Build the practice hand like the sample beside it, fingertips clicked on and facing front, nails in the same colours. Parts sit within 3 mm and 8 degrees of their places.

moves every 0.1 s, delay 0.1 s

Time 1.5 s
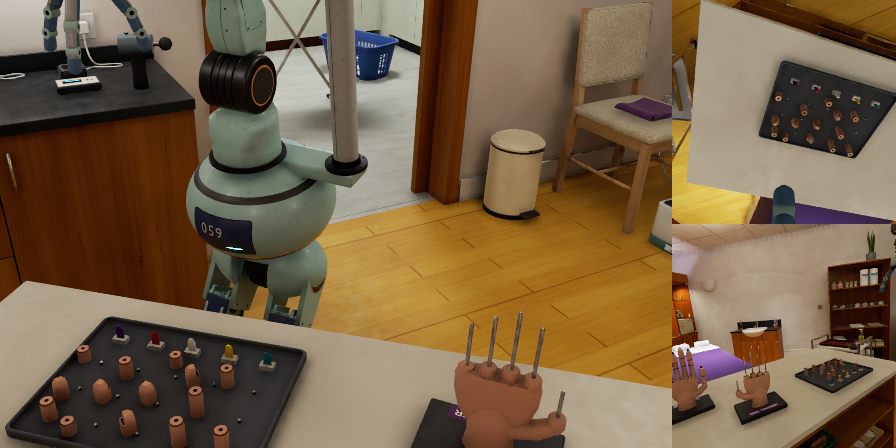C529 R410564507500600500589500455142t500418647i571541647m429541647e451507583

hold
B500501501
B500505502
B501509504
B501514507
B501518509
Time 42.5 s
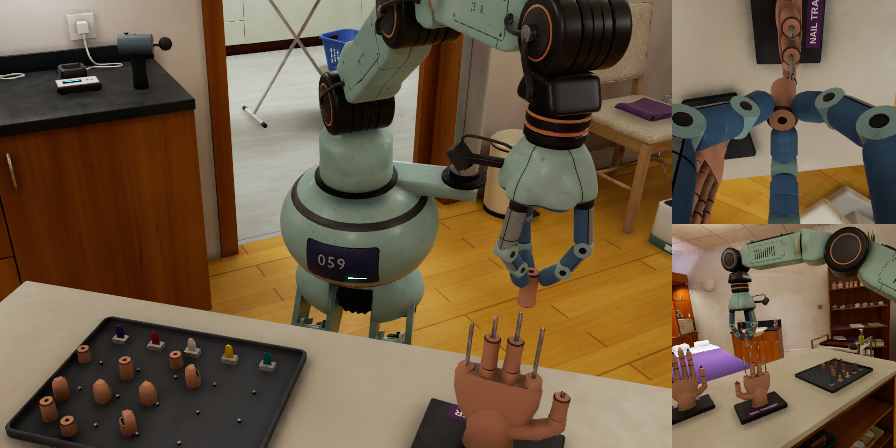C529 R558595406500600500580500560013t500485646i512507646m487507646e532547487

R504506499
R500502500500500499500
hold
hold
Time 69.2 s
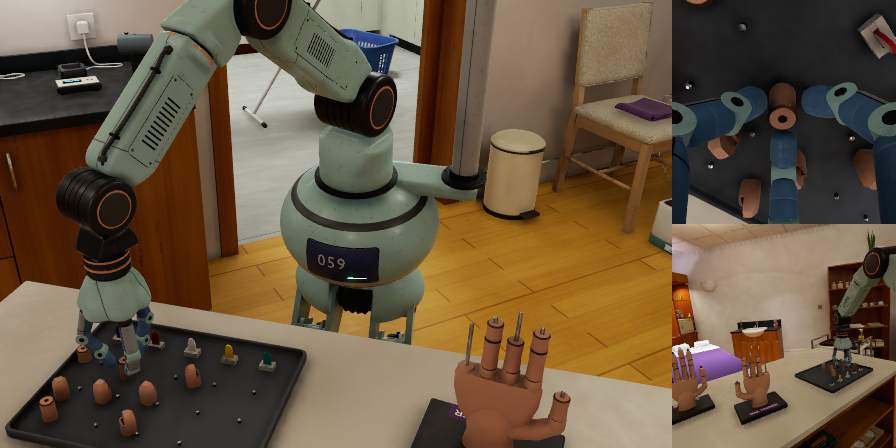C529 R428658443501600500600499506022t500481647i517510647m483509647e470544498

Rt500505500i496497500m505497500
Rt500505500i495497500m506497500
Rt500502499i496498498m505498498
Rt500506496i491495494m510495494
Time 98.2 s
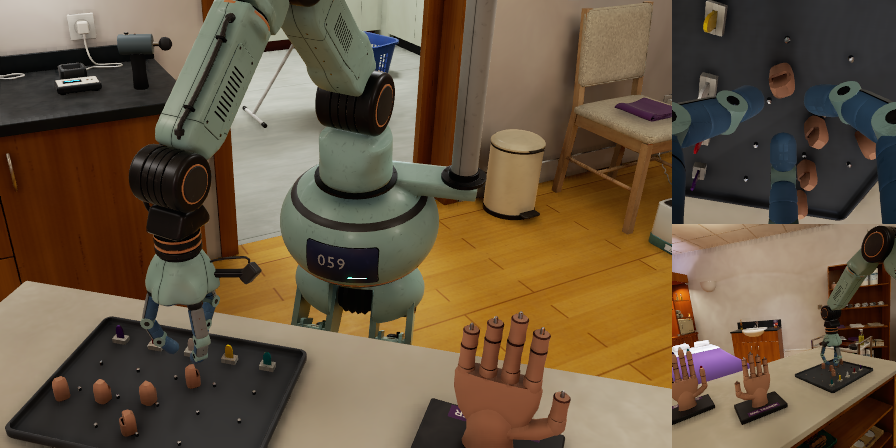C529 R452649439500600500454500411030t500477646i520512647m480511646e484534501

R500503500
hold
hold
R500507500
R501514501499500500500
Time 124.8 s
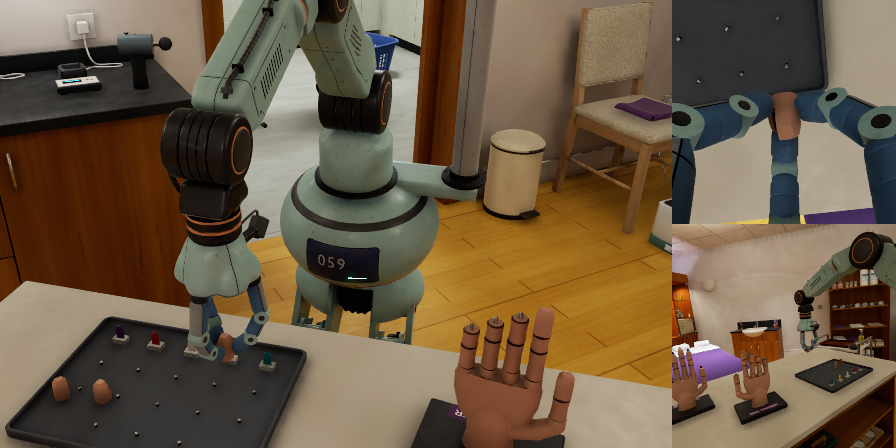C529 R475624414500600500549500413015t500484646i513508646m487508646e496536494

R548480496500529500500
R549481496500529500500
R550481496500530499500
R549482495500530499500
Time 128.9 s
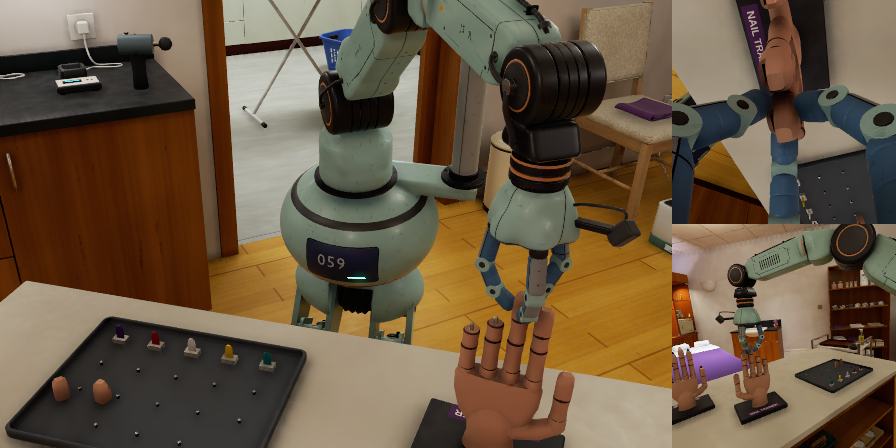C529 R554607408502600500411502454015t500483646i513507645m489507644e528541491

R501500500
hold
hold
R500500500t500511495i487492493m512493493
R500498500t500499500i499500500m501500500
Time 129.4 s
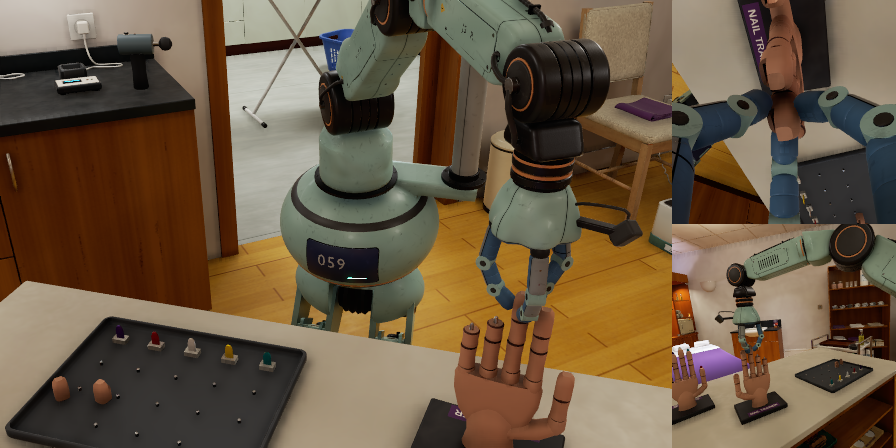C529 R554606408502600501411502454015t500483646i514508645m488507645e528541491

R500493500t500498500i502501500m498501500
R500486500t500496500i503502500m497502500
R496479501
R490478502i502501500m497501500
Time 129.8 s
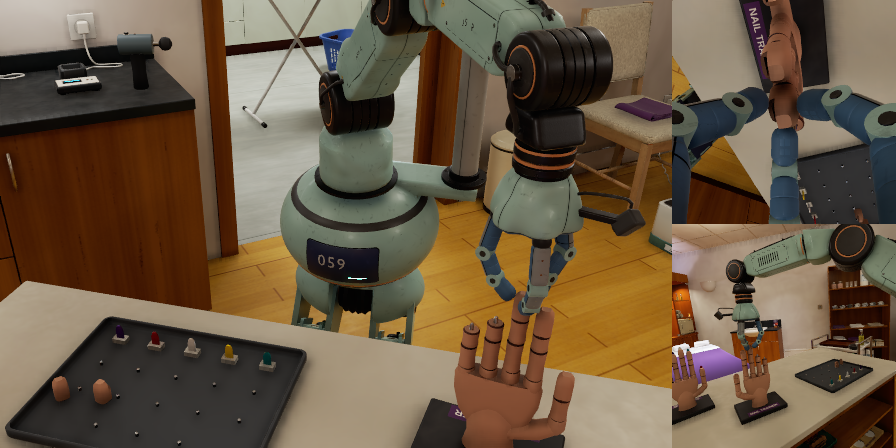C529 R553601408502600501411502454022t500479647i516509646m485509645e528540491

R475485505t500499500i502501501m497502501
R460494507t500499500i503501501m496502501
R450500509500501500500
R446505510t500499500i502501500
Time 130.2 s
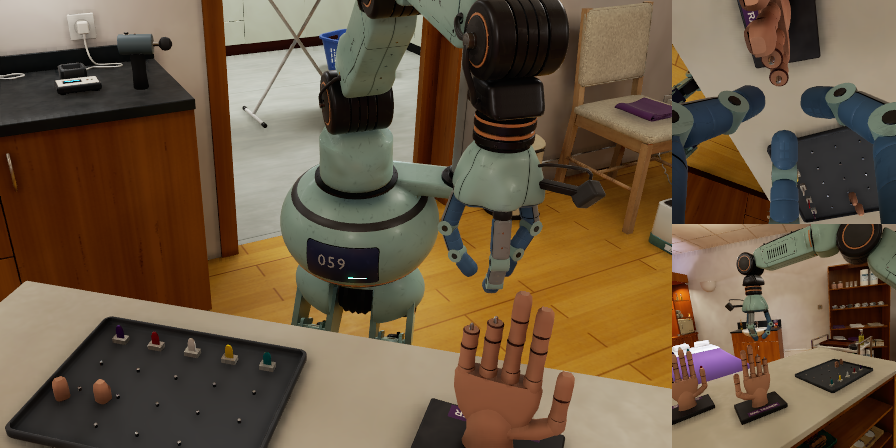C529 R538597411502600500411502455028t500478647i519510646m482511646e520534496

R446509510500501500500i501501500
R447511510500502501500
R446513510
R446514510
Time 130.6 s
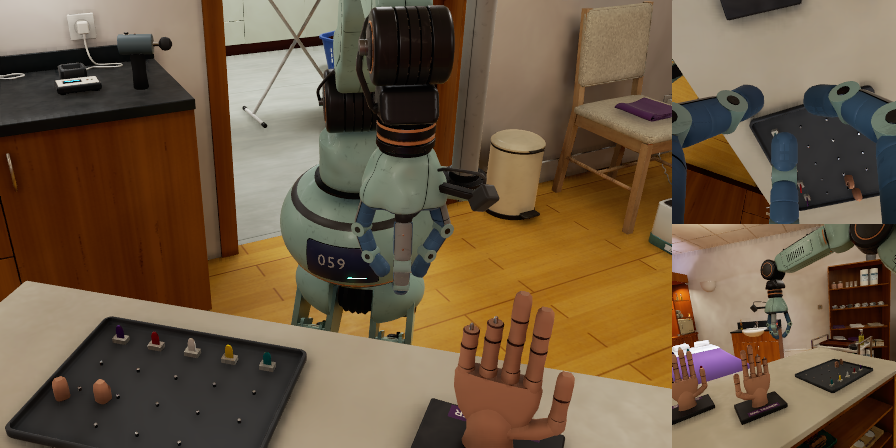C529 R515602415502600500410502457029t500477647i520511646m481511646e511529501

R446515510500501501500
R448516510
R448517510500501501500
R448518510
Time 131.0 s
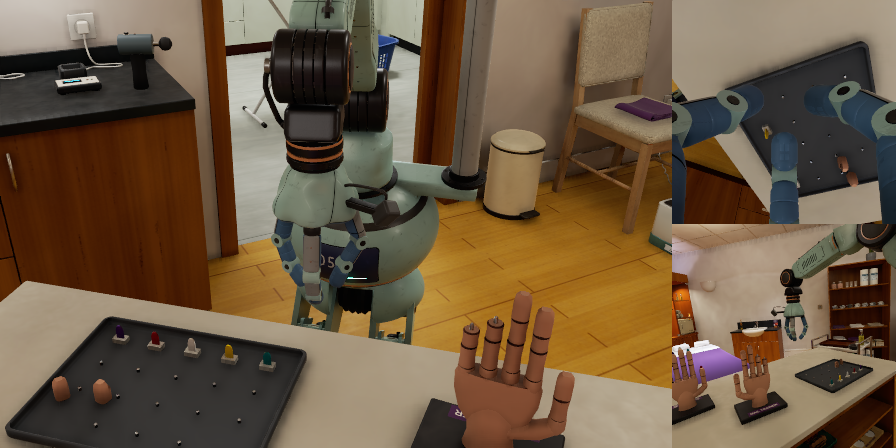C529 R492609419502600500409502458029t500477647i520511646m481511646e502528503

R448519510500502501500
R448520509
R449521509
R449521509500501501500
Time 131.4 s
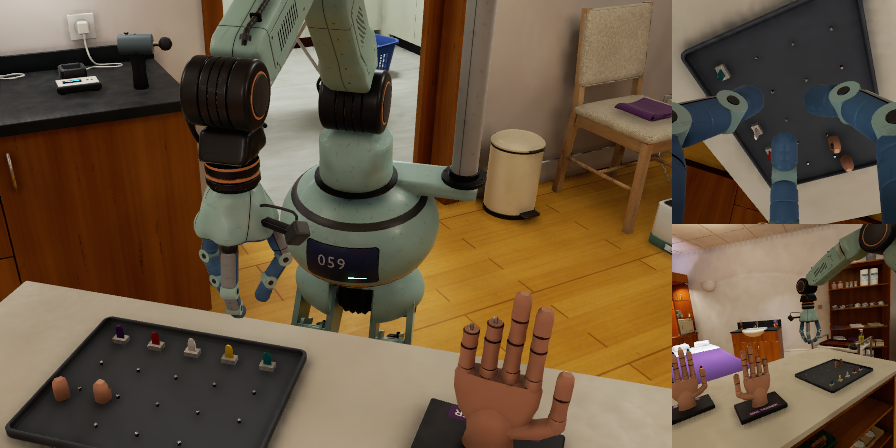C529 R469617423501600500409501459029t500477647i520511646m481511646e493530502

R450522510
R451523509500501501500
R451525509
R452527509499501501500
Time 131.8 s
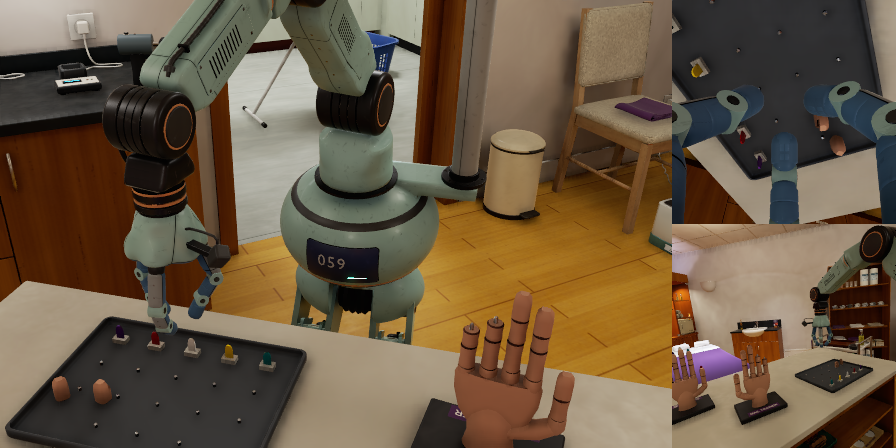C529 R447628427501600500408501461029t500477647i520511646m481511646e483536499

R453529509499502501500
R455531509
R461533507
R468534506500501501500
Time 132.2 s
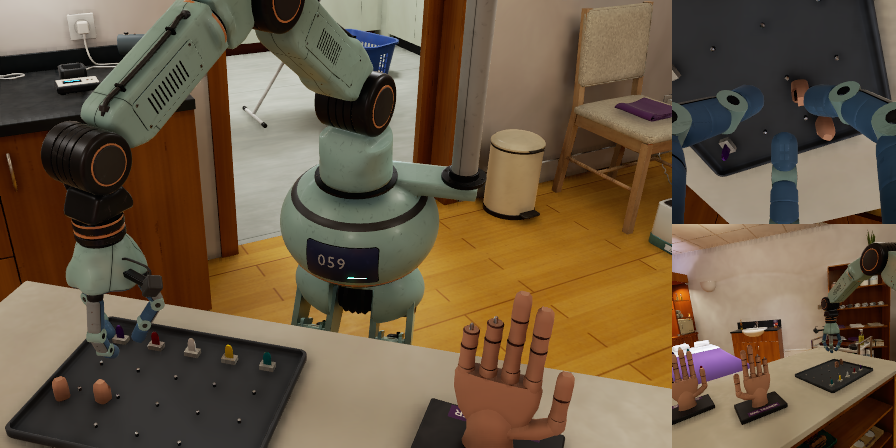C529 R427643430501600500407501462029t500477647i520511646m481511646e472545496

R480528504
R491519502
R497509500
hold
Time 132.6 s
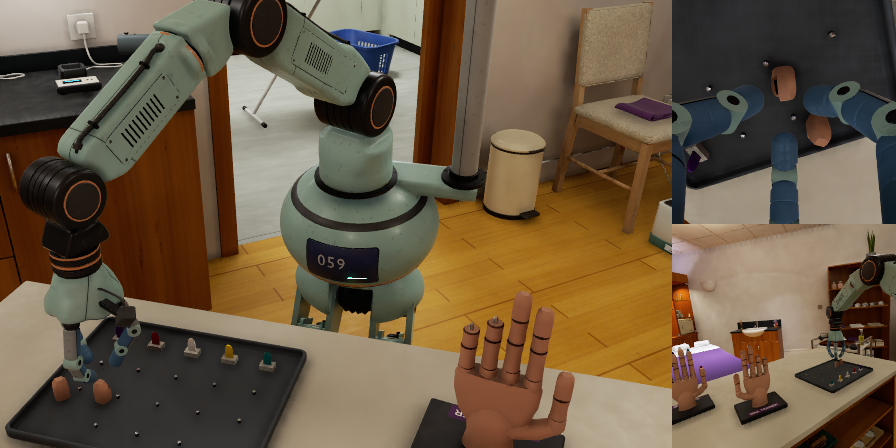C529 R422650431500600500407500463029t500477647i520511646m481511646e468550495

hold
hold
R501507501
R501514502
R501519501
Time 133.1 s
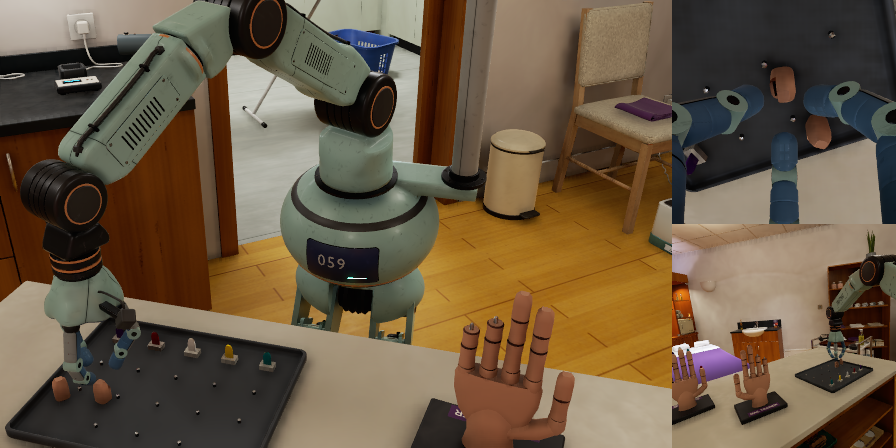C529 R423652432500600500407500463029t500477647i520511646m481511646e468551494

R501519500
R501516500
R500511500
R500505500
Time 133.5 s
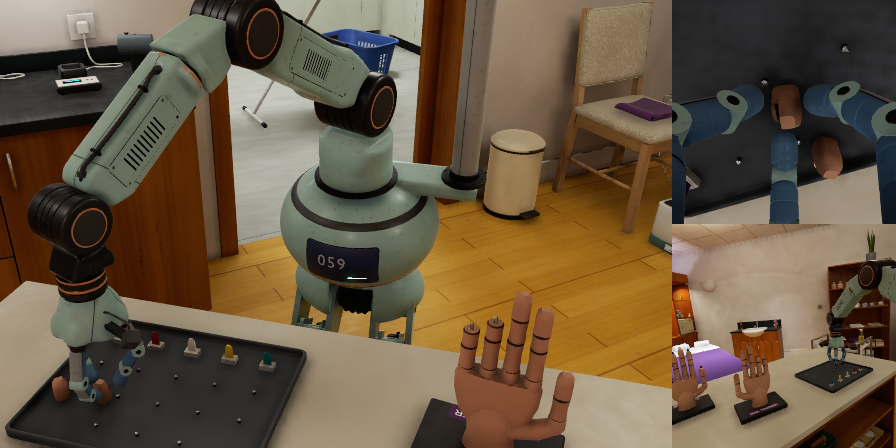C529 R423659432500600500407500463029t500477647i520511646m481511646e467554492

R500502500
hold
hold
Rt500505500i496498500m503498500
hold
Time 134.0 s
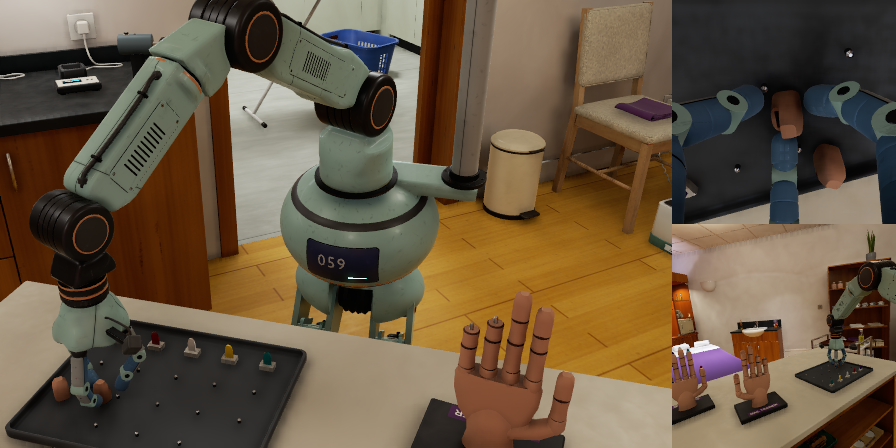C529 R423660432500600500407500463028t500478647i519511646m481511646e467554492

Rt500505500i496498500
Rt500505500i496498500m503498500
Rt500505500i496497500m503498500
Rt500500499i500499500m503498500
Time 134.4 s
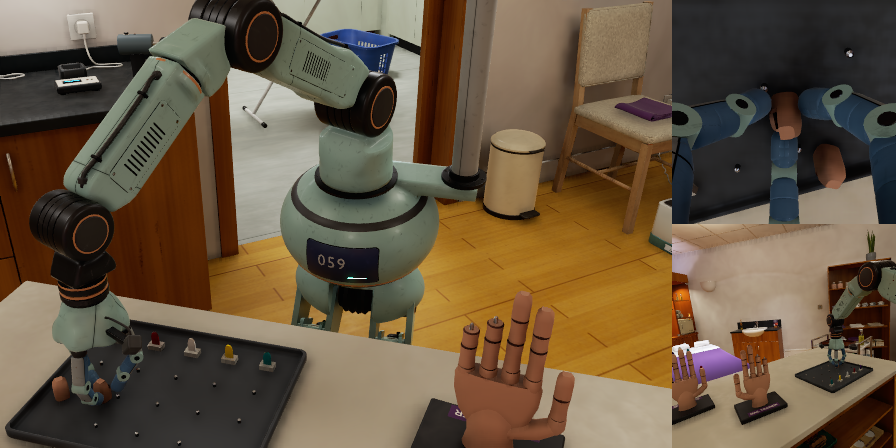C529 R423660432500600500407500463020t500484647i515509647m484509647e467554492

Rt500507497i491494495m509495496
Rt500515492i481489488m518489489
Rt500522488i474485481m524486482
Ri475485482m524486483
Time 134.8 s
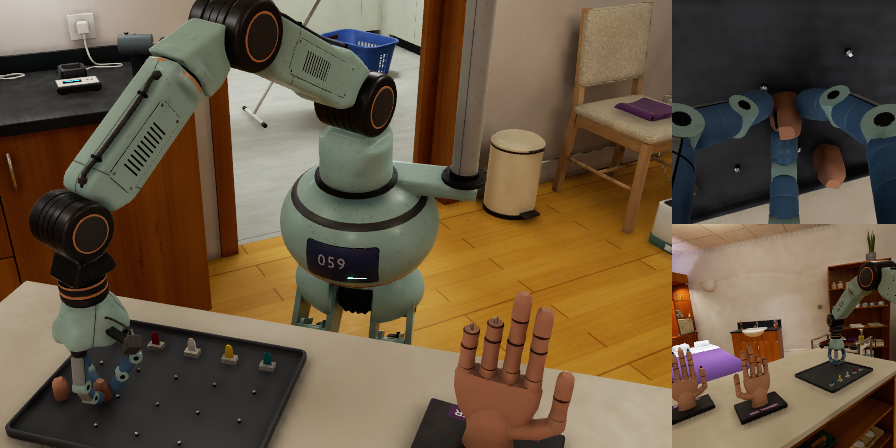C529 R423660432500600500407500463016t500485646i514508646m486508646e467554492

R500496500
R500490500i476486484
R504480499
R511469498500499499500
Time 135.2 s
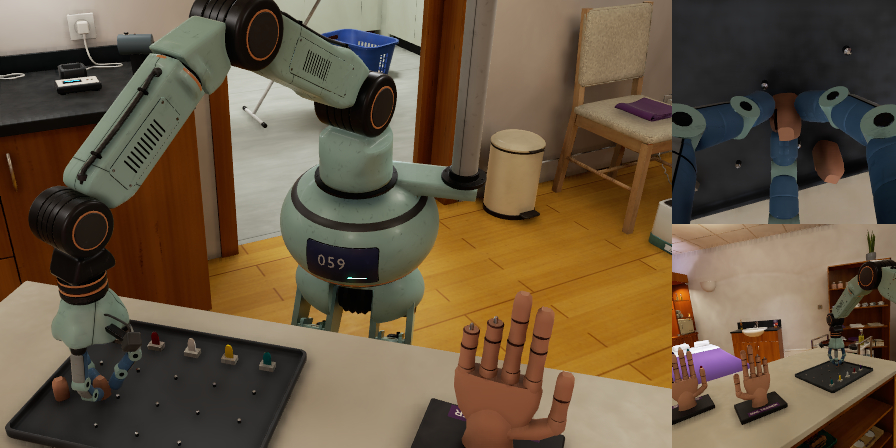C529 R423657432500600500407500463016t500485646i514508646m486508645e468552493

R521462496
R532461494500499500500
R540465493500498500500
R545467492
